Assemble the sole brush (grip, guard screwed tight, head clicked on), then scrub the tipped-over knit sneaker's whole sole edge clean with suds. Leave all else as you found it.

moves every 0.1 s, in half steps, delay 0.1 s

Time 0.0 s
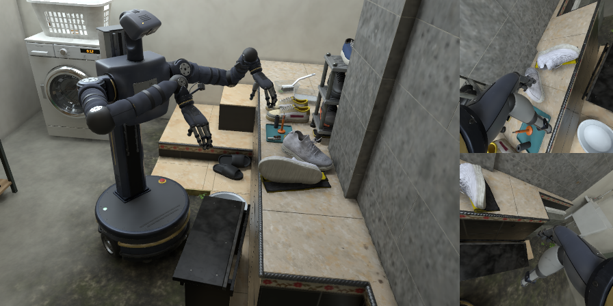C532 R480666537500600500572500431096t515488623i521606624m504606625r487607622l472604602e401633502 L546661627499600500428500569096t515512623i521394624m504394625r487393622l472396602e509662705

hold
B501500504
B502500513
B505500527
L501500502 B507500540
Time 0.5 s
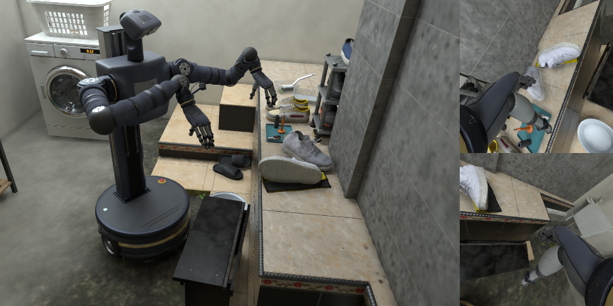C532 R482666539500600500574500433096t515488623i521606624m504606625r487607622l472604602e403633502 L546661630499600500426500567096t515512623i521394624m504394625r487393622l472396602e509662706

R503500503 L501500504 B510500551
B511501560
B513501568
R500500502 L500502502 B513501572
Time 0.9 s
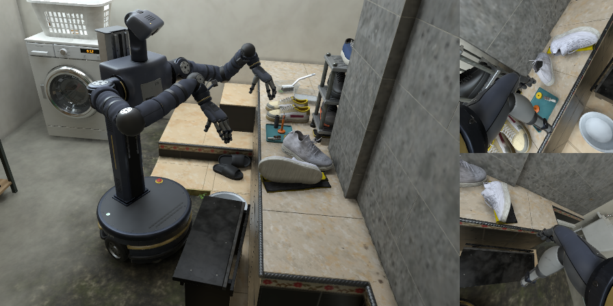C532 R500666552500600500584500446096t515488623i521606624m504606625r487607622l472604602e425633503 L547661653500600500416500554096t515512623i521394624m504394625r487393622l472396602e499662720

B514501574
B514501575
B514501573
B513501568
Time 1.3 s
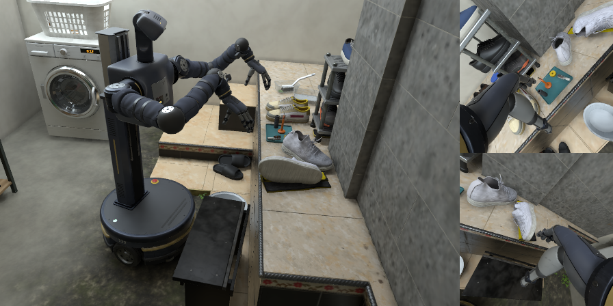C532 R519666575500600500594500466096t515488623i521606624m504606625r487607622l472604602e458633510 L543661684500600499406500534096t515512623i521394624m504394625r487393622l472396602e481662738

B511501560
B509501551
R498498498 L498498498 B508500540
B506500528
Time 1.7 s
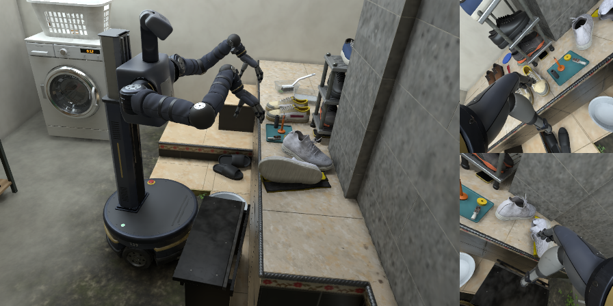C532 R531666595500600500599500483096t515488623i521606624m504606625r487607622l472604602e483633521 L535661706500600499401500517096t515512623i521394624m504394625r487393622l472396602e463662749

B503500515
R499500496 L501498496
hold
hold
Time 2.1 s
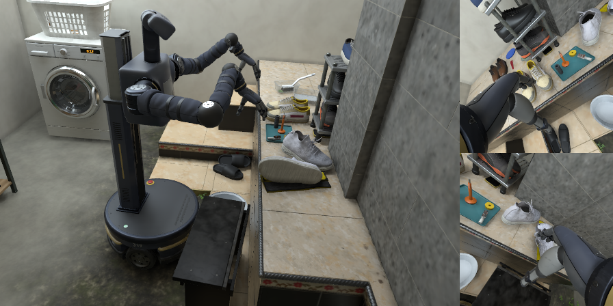C532 R533666599500600500599500487096t515488623i521606624m504606625r487607622l472604602e490633525 L533661711500600499401500513096t515512623i521394624m504394625r487393622l472396602e458662752

L500500500
hold
hold
hold
hold
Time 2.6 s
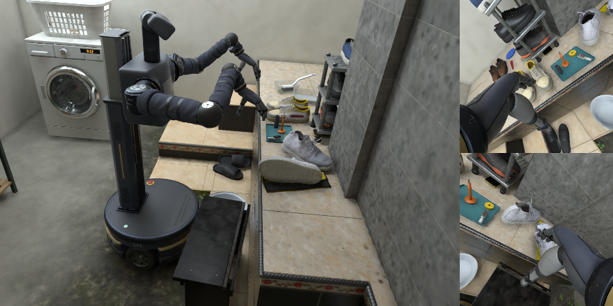C532 R533666599500600500599500487096t515488623i521606624m504606625r487607622l472604602e490633524 L533661710500600499401500513096t515512623i521394624m504394625r487393622l472396602e458662752

Li501500500r500508501l500501501
Li502500500m501500500r500538496l502520507
Lm502500500r502563471l505552498
Li502500500r502553450l507562471
Lr502526452l505541452
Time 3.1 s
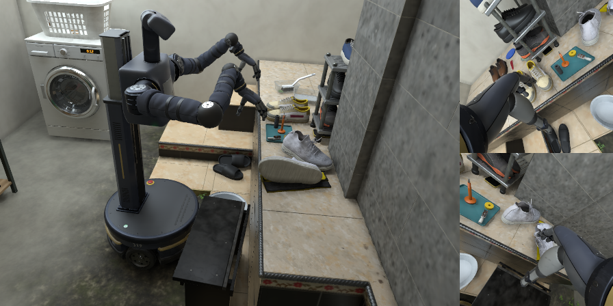C532 R533666599500600500599500487096t515488623i521606624m504606625r487607622l472604602e490633524 L533661710500600499401500513096t515512623i523395624m505394625r487434616l474420609e458662752

Lr501504473
Ll500500483
hold
L506502495t500492501i500511501m500508500r500500499l501499498
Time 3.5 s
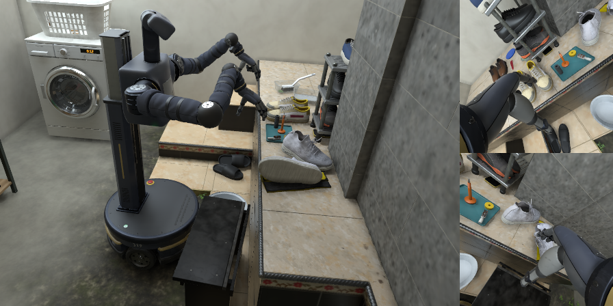C532 R533666599500600500599500487096t515488623i521606624m504606625r487607622l472604602e490633524 L533661710500600499401500513096t515512623i524395624m506394625r490460567l478462562e458662752

L518506489500504500500t500488501i500515501m500512500
L539514477500506500500t500488501i500513500m500512500
L562522463500510500500t500488500i500511500m500512500
L578528451500512500500t500487500i500512500m500512500
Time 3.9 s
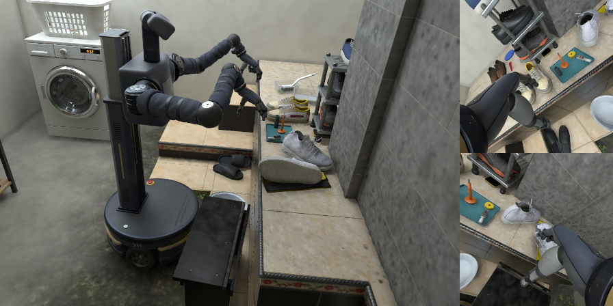C532 R533666599500600500599500487096t515488623i521606624m504606625r487607622l472604602e490633524 L537663708499600499401500515079t515501624i524409625m506405625r490460566l479461560e461661751

L584530447501514498500t500487500i500512500m500512500
L585530445501514498500t500489500i500505500m500511500
L586530445501514498500t500496500i500503500m500505500
L586532445499516497500t500497500m500504500
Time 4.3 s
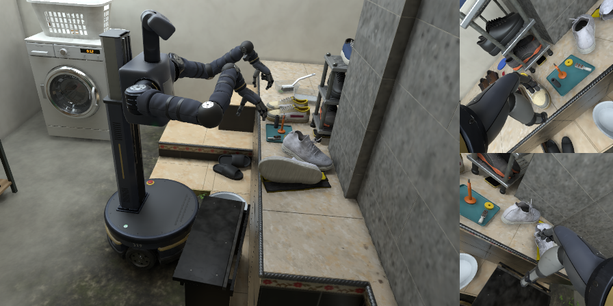C532 R533666599500600500599500487096t515488623i521606624m504606625r487607622l472604602e490633524 L555669697499600500403499526051t515486624i524422625m506420625r490460566l479461560e478667740

L586536447499516497500i500503500r500500499
L573550454501512498500t501489498i499507499m500506498r500500497l500500498
L553568464501508498500t500497500i500502500m500502500r500500499l500500499
L531570481t500502500i500498500m501499500r500500501
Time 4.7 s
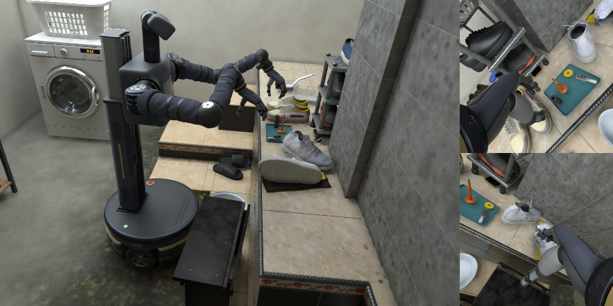C532 R533666599500600500599500487096t515488623i521606624m504606625r487607622l472604602e490633524 L573677686499600500407499536042t515482624i524425625m506424625r490460565l479461559e491670727

L513556493l500500501
L502534501m500498500
Lt500501500
L500502500
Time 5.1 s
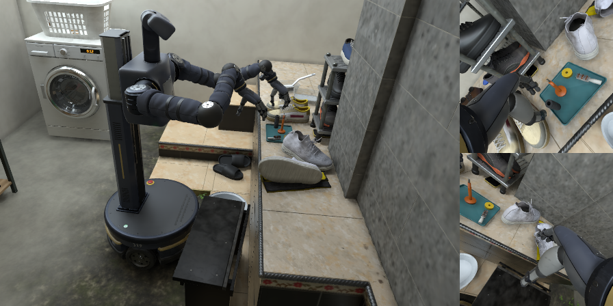C532 R533666599500600500599500487096t515488623i521606624m504606625r487607622l472604602e490633524 L577689683500600500407500538045t515483624i524423625m507423625r490460566l479461559e490674724

hold
hold
L498508499500502500500
L498518499
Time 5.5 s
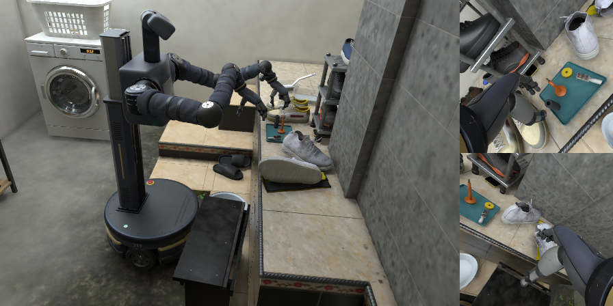C532 R533666599500600500599500487096t515488623i521606624m504606625r487607622l472604602e490633524 L577689683500600500407500538045t515483624i524423625m506423625r490460566l479461560e490675724

L498534499
L499548497
L499554497
L499554497
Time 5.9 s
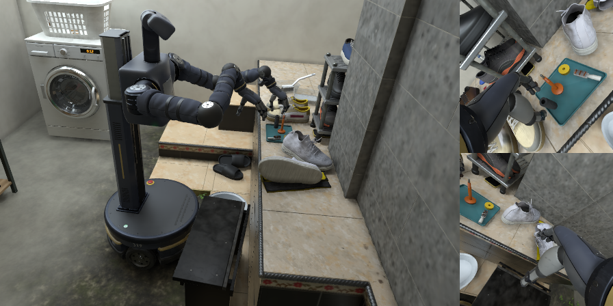C532 R533666599500600500599500487096t515488623i521606624m504606625r487607622l472604602e490633524 L577698683500600500408500538045t515483624i524423625m506423625r490460566l479461560e488677724

L499540497
L501524498
L500512500
hold
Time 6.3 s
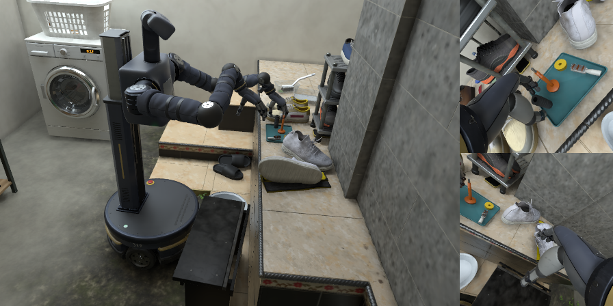C532 R533666599500600500599500487096t515488623i521606624m504606625r487607622l472604602e490633524 L577706682500600500408500538045t515483624i524423625m506423625r490460566l479461560e486681724

hold
Lt500496500i500504500m500504500
Lt500495500i500505500
Lt500495500i500505500m500504500
Lt500496500i500505500m500504500
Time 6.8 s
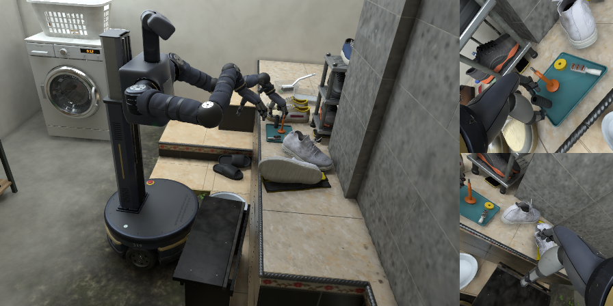C532 R533666599500600500599500487096t515488623i521606624m504606625r487607622l472604602e490633524 L577706682500600500408500538039t515481624i524426625m506426625r490460566l479461560e486681724

Lt500497500i500505500m500504500
Lt500497500i500505500m500504500
Lt500496500i500505500m500504500
Li500505500m500504500
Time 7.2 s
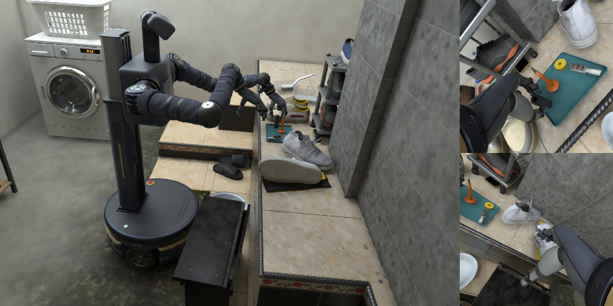C532 R533666599500600500599500487096t515488623i521606624m504606625r487607622l472604602e490633524 L577706682500600500408500538030t515477624i524433625m506431625r490460566l479461560e486681724

Lt500496500i500505500m500504500
Lt500496500i500505500m500504500
Lt500496500i500505500m500504500
Lt500501500i500505500m500502500
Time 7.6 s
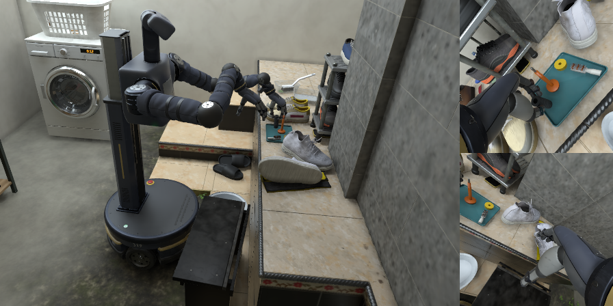C532 R533666599500600500599500487096t515488623i521606624m504606625r487607622l472604602e490633524 L577706682500600500408500538021t515472624i524438625m506435625r490460566l479461560e486681724

Lt500493498i499503499m500502499r500500499l500500499
Lt501484495i499506497m500505497r500500497l500500497
Lt502480494i498506497m500507497l501500497
Lt502483495i499507497r500500497
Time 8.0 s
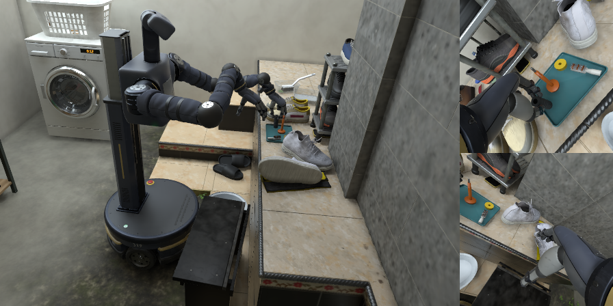C532 R533666599500600500599500487096t515488623i521606624m504606625r487607622l472604602e490633524 L577706682500600500408500538017t515471624i524441625m506437625r490460565l478460558e486681724

Li498508497m500509497r500500497l501499498
Lt501485496l501500498
Lr500500497l500500498
L500496500r500500497l500500498
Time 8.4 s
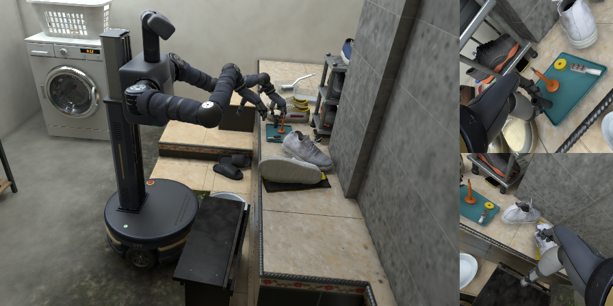C532 R533666599500600500599500487096t515488623i521606624m504606625r487607622l472604602e490633524 L577706682500600500408500538015t516469624i523441625m506437625r490460561l479460555e486681724

L500484500
L500466500r500499497l500499498
L500438500
L500414500
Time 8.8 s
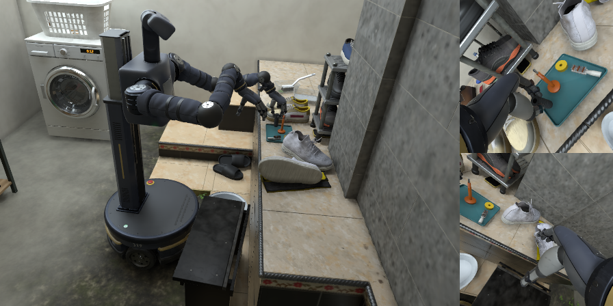C532 R533666599500600500599500487096t515488623i521606624m504606625r487607622l472604602e490633524 L577702682500600500408500538015t516469624i523441625m506437625r490460558l479460553e487680724

L500400500t500484495r500499499l500499499
L499396497
L504400487
L511412472i499508498r499499499l500500499
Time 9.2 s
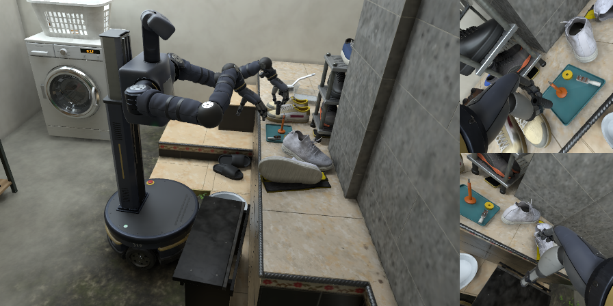C532 R533666599500600500599500487096t515488623i521606624m504606625r487607622l472604602e490633524 L577682682500600500408500538015t516469624i523441625m506437625r490458557l478458552e492672724

L523446446500498500500
L529482427
L524510443
L513520473
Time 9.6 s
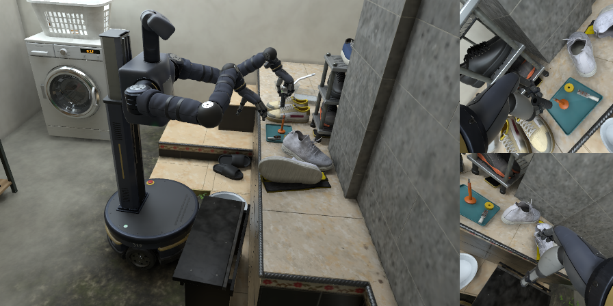C532 R533666599500600500599500487096t515488623i521606624m504606625r487607622l472604602e490633524 L581669672500600500407500538015t516469624i524441625m506437625r490458556l478458551e501665714

L502516492
hold
hold
hold
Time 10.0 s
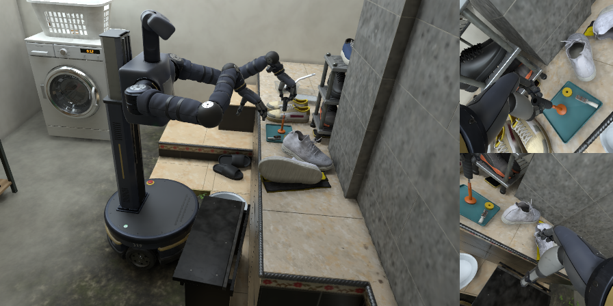C532 R533666599500600500599500487096t515488623i521606624m504606625r487607622l472604602e490633524 L583672668500600500407500538015t516469624i524441625m506437625r490458556l478458551e502666712

L500502500
L500504500
L500510500
L500514500
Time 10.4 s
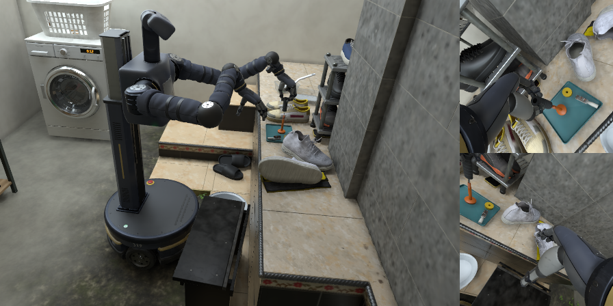C532 R533666599500600500599500487096t515488623i521606624m504606625r487607622l472604602e490633524 L583673668500600500407500538015t516469624i524441625m506437625r490458556l478458551e502666712

L500518500
L500520500
L500520500
L500520500
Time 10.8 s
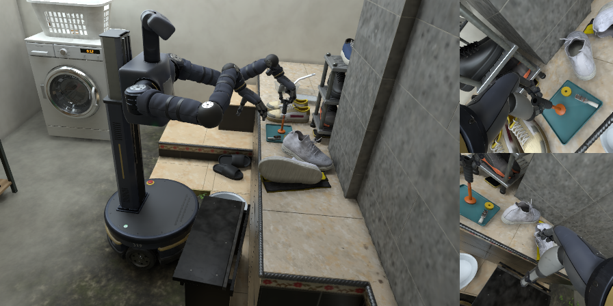C532 R533666599500600500599500487096t515488623i521606624m504606625r487607622l472604602e490633524 L583677668500600500407500538015t516469624i524441625m506437625r490458556l478458551e501668712

L500522500
L500522500
L499524502t500482495i499508497m499510496r500499500
L499532502t500481494i499509497
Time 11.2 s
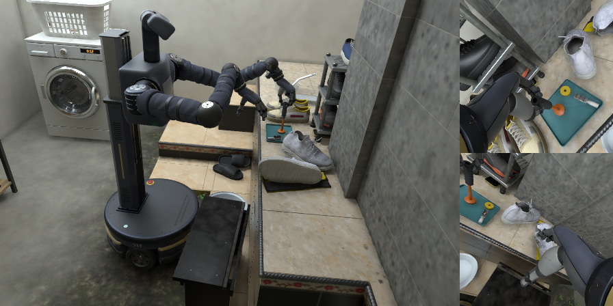C532 R533665599500600500599500487096t515488623i521606624m504606625r487607622l472604602e490633524 L583680668501600500407501538015t516469624i524441625m506437625r490458556l478458551e500670713

L501540504
L501542504i499505498m500510496
L502540501
L498542499
